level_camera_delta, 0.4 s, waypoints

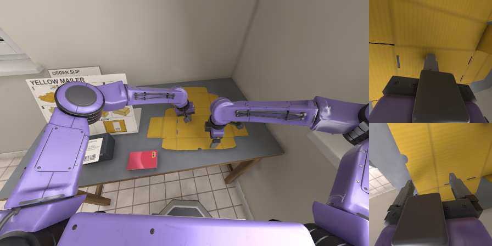R 134 514 325, 0 99 12, -1 -12 99, 92. L 30 548 472, 28 94 18, 96 -28 -2, 0. Base. Camera 565, 0 78 62, 100 0 0

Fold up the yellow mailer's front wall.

R500518490511500500500 L500516500499500501500 B500500500
